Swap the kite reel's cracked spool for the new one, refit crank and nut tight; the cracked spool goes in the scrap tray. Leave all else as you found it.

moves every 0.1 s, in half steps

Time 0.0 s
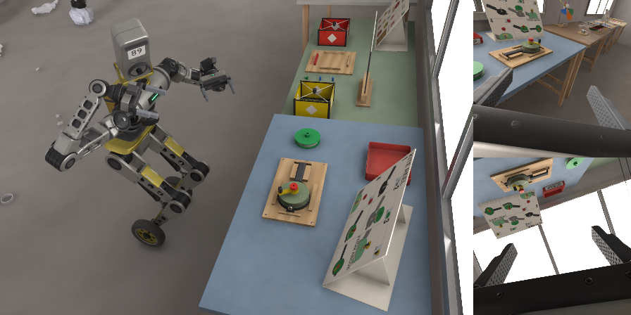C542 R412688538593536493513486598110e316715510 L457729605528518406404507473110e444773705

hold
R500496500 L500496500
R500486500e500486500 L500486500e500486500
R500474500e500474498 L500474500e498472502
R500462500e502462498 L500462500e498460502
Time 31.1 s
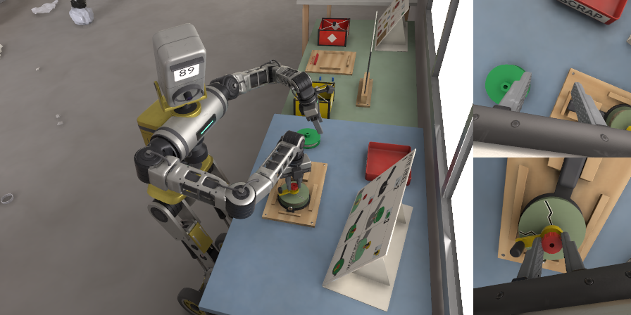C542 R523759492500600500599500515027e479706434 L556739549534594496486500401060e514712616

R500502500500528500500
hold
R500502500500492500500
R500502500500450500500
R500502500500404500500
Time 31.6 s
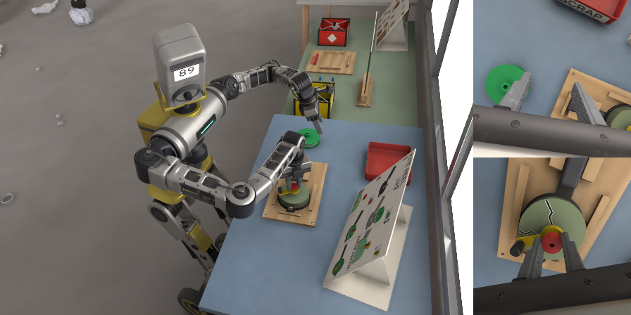C542 R523759492500600500594500533027e479706434 L556739549534594496486500401060e514712616

R500502500500382500500
R500502500500378500500
R500502500500378500500 L500500500
R500502500500378500500
R500502500500378500500
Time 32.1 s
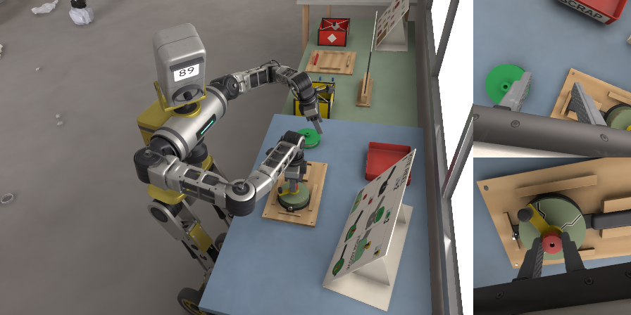C542 R523759492500600500512500599027e479703434 L555739549534594496486500401060e514712616

R500502500500378500500
R500502500500378500500
R500502500502378500500
R500502502502378500500
R500502502500378500500
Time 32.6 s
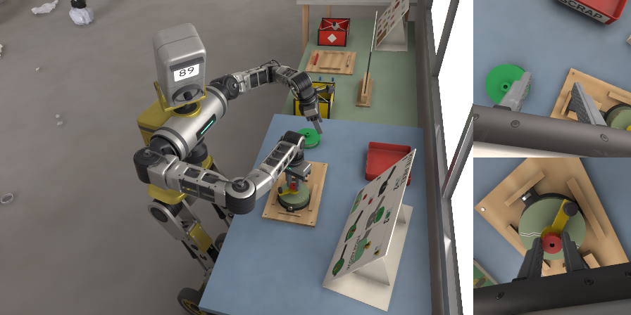C542 R523759492500600500416500555027e480701434 L555739549534594496486500401060e514712616

R500502502500378500500
R500502500500378500500
R500502500500378500500
R500502500500378500500
R500502500500378500500
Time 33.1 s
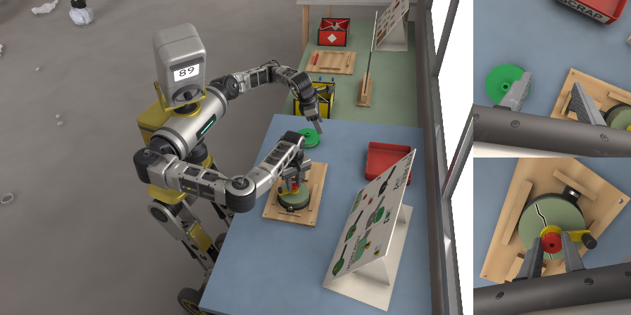C542 R523759492500600500414500449027e480699434 L555739549534594496486500401060e514712616

R500502500500378500500
R500502500500378500500
R500502500500378500500
R500502500500378500500
R500502500500378500500
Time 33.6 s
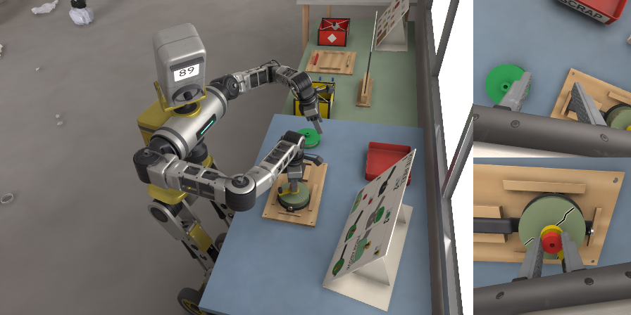C542 R523759492500600500508500400027e480698434 L555739550534594496486500401060e514712616

R500502500500378500500
R500502500500386500510
R500502500500428500500
R500500500500472500500
hold
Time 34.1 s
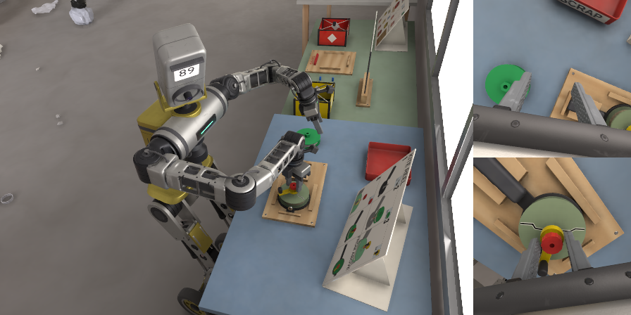C542 R523759492500600500567500426037e480697434 L556739549534594496486500401060e514712616

R500500500500508500500
R500500500500550500500
R500500500500594500500
R500500500500616500500
R500500500500622500500
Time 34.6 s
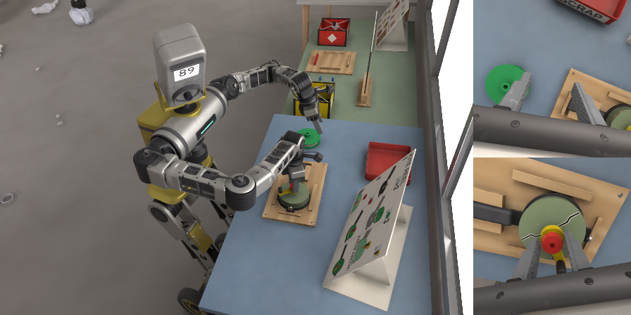C542 R523759492500600500506500400037e480697434 L556739549534594496486500401060e514712616

R500500500500622500500
R500500500500622500500
R500500500500622500500
R500500500500622500500e498510498
R500500500500622500500
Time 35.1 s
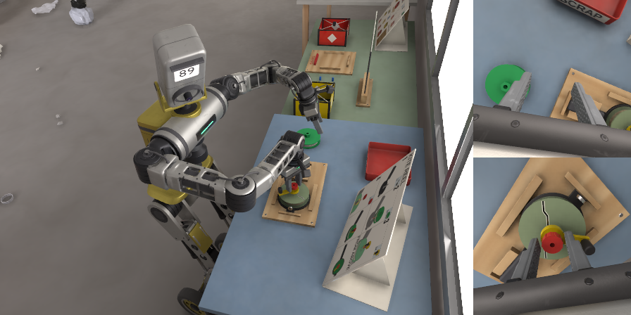C542 R523759492500600500413500451037e480699434 L555739549534594496486500401060e514713616

R500500500500622500500
R500500500500622500500
R500500500500620500500
R500500500500620500500
R500500500500622500500
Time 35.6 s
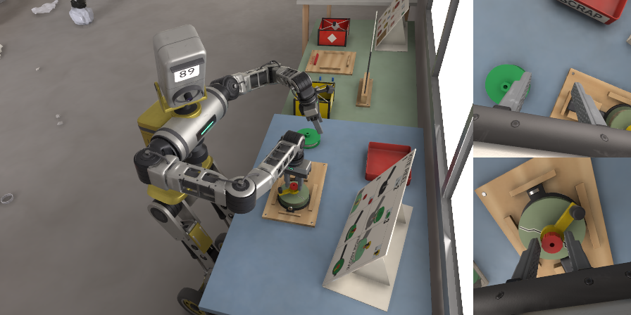C542 R523759492500600500417500556037e480700434 L556739549534594496486500401060e514713616

R500500500500622500500
R500500500500622500500
R500500500500622500500
R500500500500622500500e498512500
R500500500500622500500
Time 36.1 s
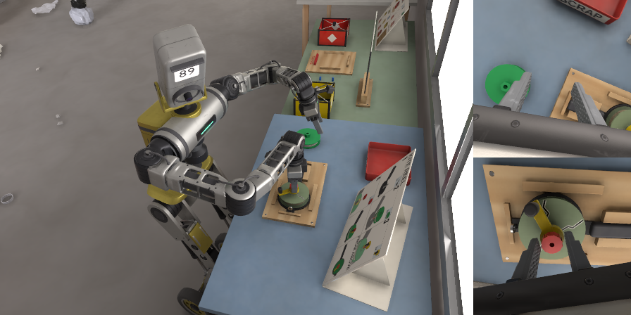C542 R523759492500600500515500599037e479702434 L556739549534594496486500401060e514713616

R500502500500622500500
R500502500500620500500
R500500500500620500500
R500498500500622502500
R500500500500614502500
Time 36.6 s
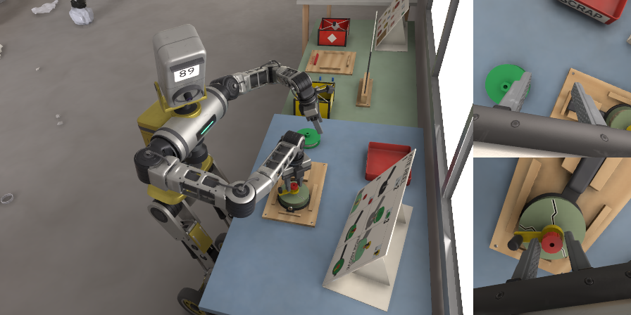C542 R523759492500600500591500541037e479705434 L555739549534594496486500401060e514713616

R500500500500572500500
hold
R500500500500504500500
hold
hold
R500500500500500500463
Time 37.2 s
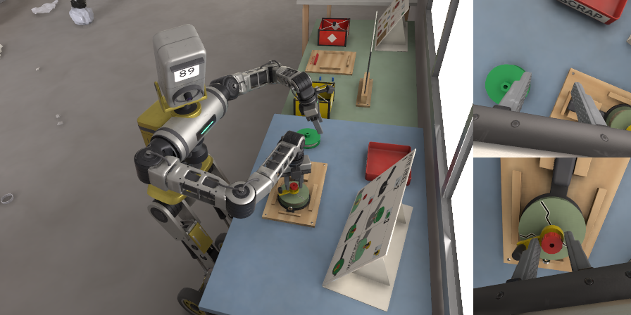C542 R523759492500600500600500510037e479706434 L556739549534594496486500401060e514713616

hold
hold
hold
R500500500500492500500
R500500500500450500500
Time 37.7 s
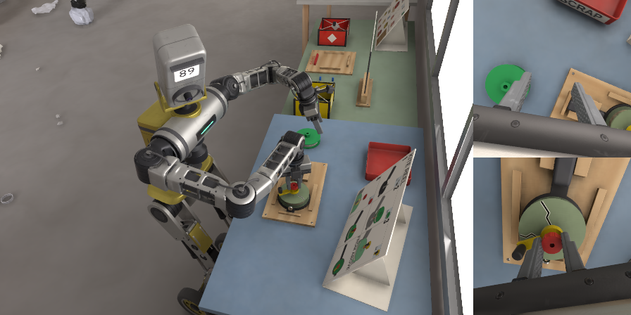C542 R523759492500600500599500512027e479705434 L556739549534594496486500401060e514713616

R500500500500406500500
R500500500500384500500
R500500500500378500500
R500500500500378500500
R500500500500378500500
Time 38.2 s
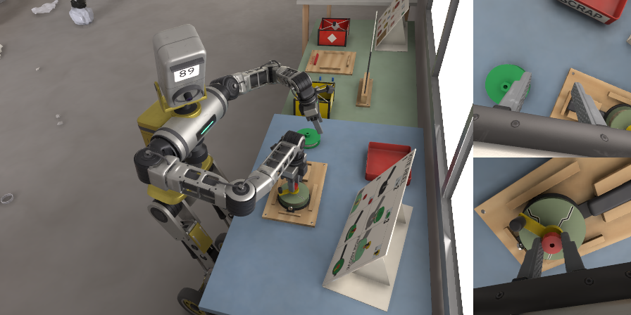C542 R523759492500600500544500590027e479703434 L555739549534594496486500401060e514713616

R500500500500378500500
R500500500500378500500
R500500500500378500500
R500500500500378500500
R500500500502378500500
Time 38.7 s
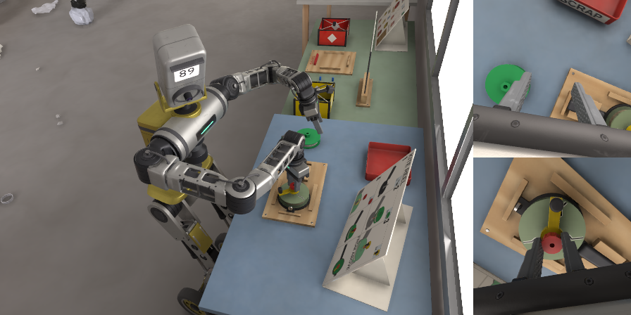C542 R523759492500600500439500579027e480701434 L555739549534594496486500401060e514713616

R500500500502378500500
R500500500500378500500
R500500500500378500500
R500500500502380500500
R500500500502380500500
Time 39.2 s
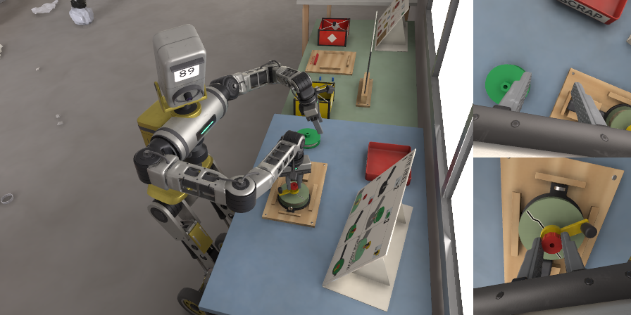C542 R523759492500600500402500480027e480699434 L556739549534594496486500401060e514713616

R500500500500378500500
R500500500500378500500
R500500500500378500500
R500500500500378500500
R500500500500378500500
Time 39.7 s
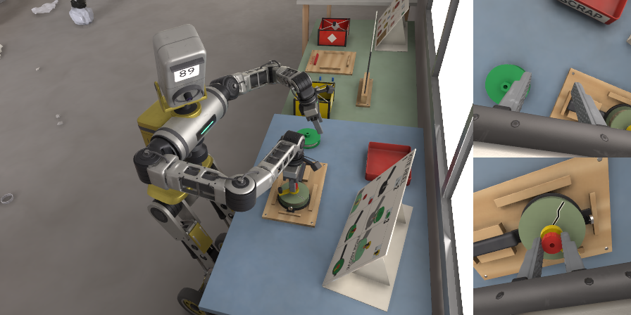C542 R523759492500600500475500403027e480698434 L556739549534594496486500401060e514713616

R500500500500378500500
R498500500500378500500
R498500500500386500510
R500500500500428500500
R502500500500474500500
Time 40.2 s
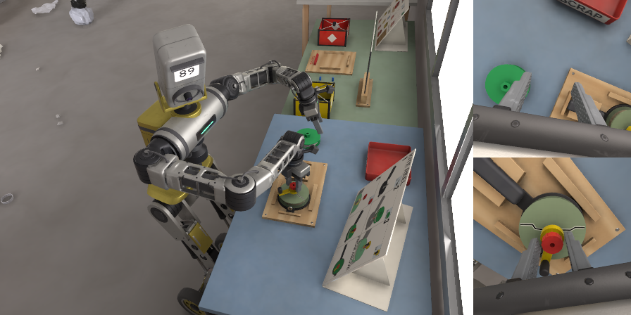C542 R523759492500600500566500425037e480697434 L555739549534594496486500401060e514713616

hold
R500500500500508500500
R500500500500550500500
R500500500500594500500
R500500500500616500500
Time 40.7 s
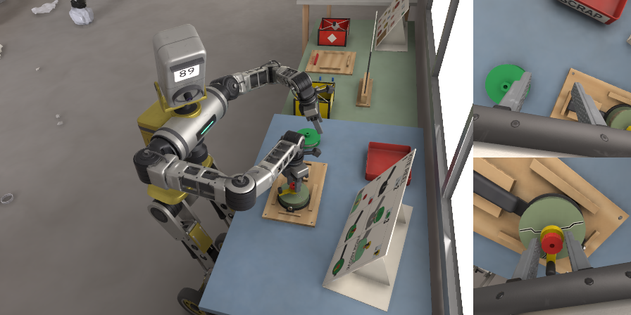C542 R523759492500600500548500412037e480697434 L555739549534594496486500401060e514713616

R500500500500620500500
R500500500500622500500
R500500500500622500500
R500500500500622500500
R500500500500622500500
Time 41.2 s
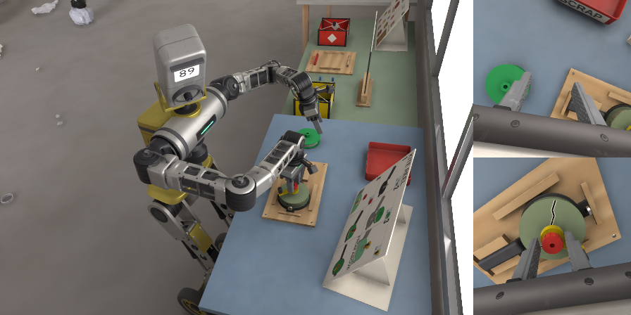C542 R523759492500600500434500425037e480698434 L556739549534594496486500401060e514713616

R500500500500622500500
R500500500500622500500
R500500500500622500500e498514500
R498500500500622500500
R500500500500622500500
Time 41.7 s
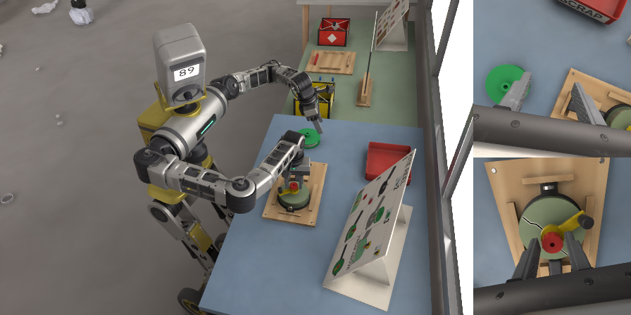C542 R523759492500600500404500527037e480700434 L556739549534594496486500401060e514712616

R500500500500620500500
R500500500500620500500
R500500500500622500500
R500500500500622500500
R500500500500622500500
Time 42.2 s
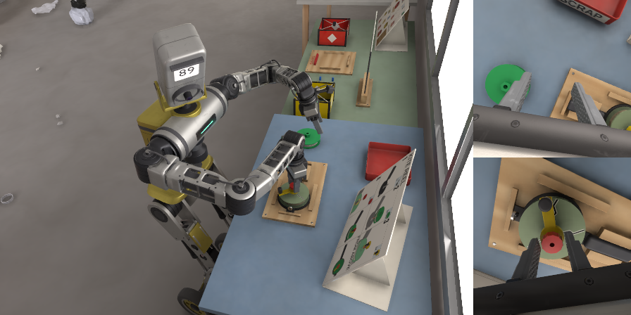C542 R523759492500600500481500598037e479702434 L555739549534594496486500401060e514712616

R500500500500622500500
R500500500500622500500
R500500500500620500500
R500500500500620502500
R500500500500622502500
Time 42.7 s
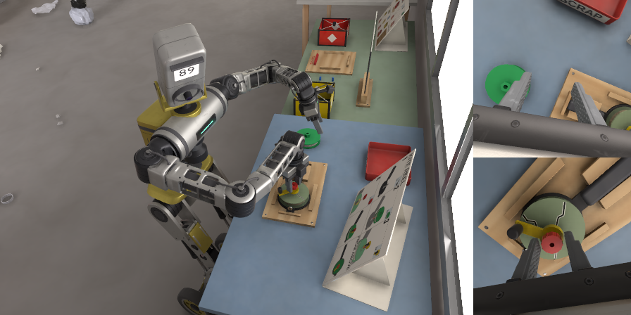C542 R523759492500600501580500560037e479704434 L556739549534594496486500401060e514712616

R500500500498614500463
R500500500498572500500
R500500500500528500500
hold
R500500500500492500500
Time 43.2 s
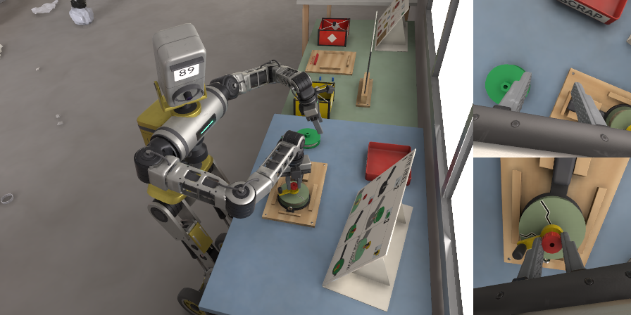C542 R523759492500600500600500509027e479706434 L556739549534594496486500401060e514712616

R500500500500450500500
R500500500500404500500
R500500500500382500500
R500500500500378500500
R500500500500378500500
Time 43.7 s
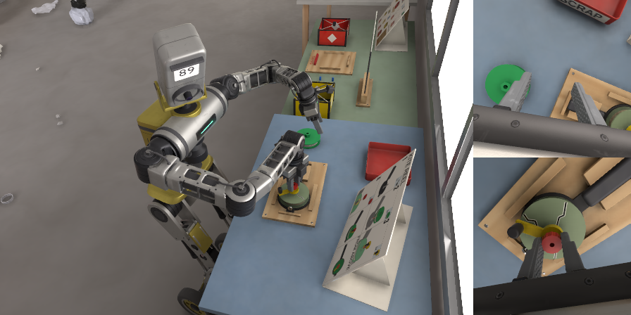C542 R523759492500600500563500578027e479703434 L556739549534594496486500401060e514712616

R500500500500378500500
R500500500500378500500
R500500500500380500500
R500500500500380500500
R500500500500378500500
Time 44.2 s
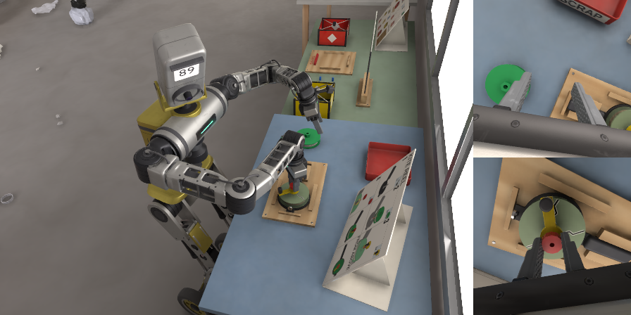C542 R523759492500600500458500591027e480701434 L555739549534594496486500401060e514712616

R500500500500378500500
R500500500500378500500
R500500500500378500500
R500500500500378500500
R500500500500378500500
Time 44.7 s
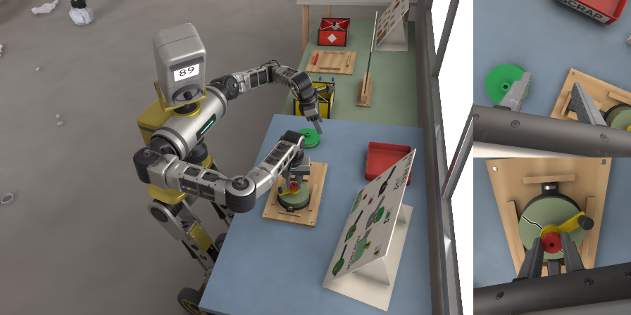C542 R523759492500600500400500502027e480699434 L555739549534594496486500401060e514712616

R500500500500378500500
R500500500500378500500
R500500500500378500500
R500500500500378500500
R500500500500378500500
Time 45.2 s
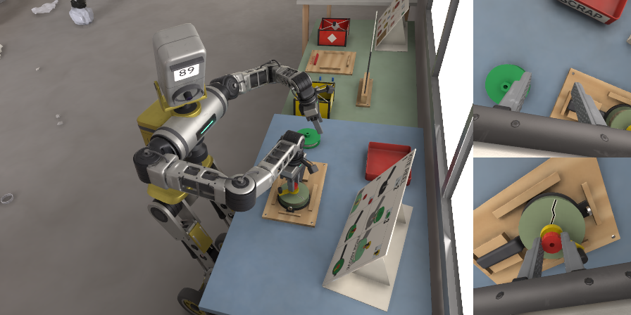C542 R523759492500600500454500411027e480698434 L555739549534594496486500401060e514712616

R500498500500380500500
R500498500500380500500
R500500500500378500500
R500500500500386500500
R500496500500428500500
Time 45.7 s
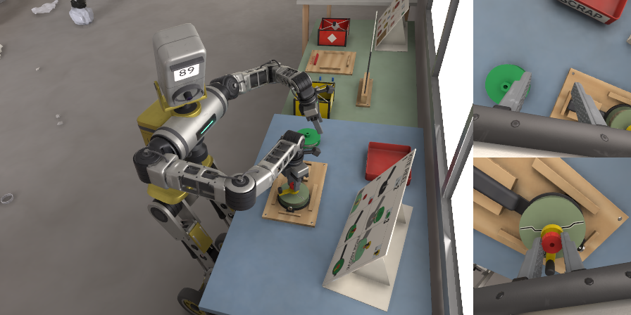C542 R523759492500600500550500413027e480697434 L556739549534594496486500401060e514712616

R500494500500472500500
hold
hold
hold
R500478500 L488504479e514510486
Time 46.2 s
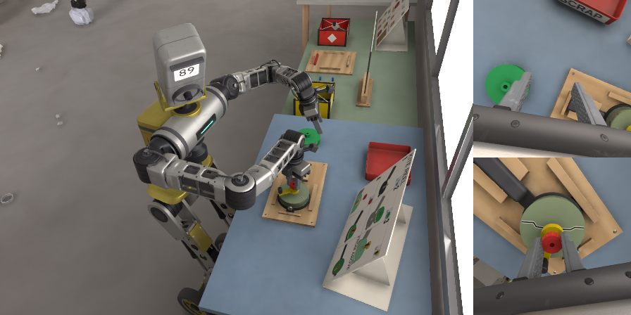C542 R523758492500600500567500426027e480696434 L555739549534594496487500401060e514712616

R499458494500502500500 L475508455500502500497e528518467
R488450466499512494500 L459512425500506500500e545522443
R475456435497524490500 L445518403500508500500e555520422
R464478409498534484500 L437520388502508500500e566510405
R456500392496540481500 L435520384502508502495e565500393
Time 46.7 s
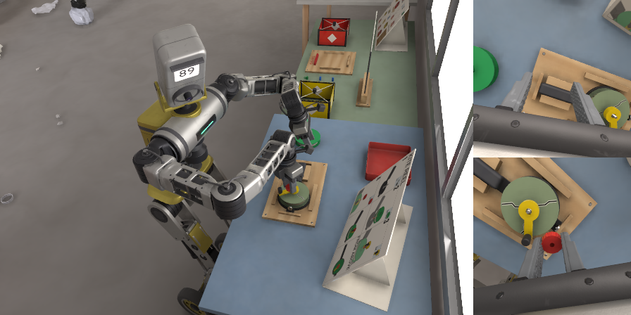C542 R517748477509600498552493415027e473690421 L542743526534594495481501402052e526717599

R453512386498542482500 L435520384500508502500e558490384
R453512384500544480500 L433520385500508502500e550478381
R453512384501542478500 L434520390500508500500e541464376
R453512386503542478500 L440520396502508500497e530454381
R456520394504538480500 L453516418e517458405
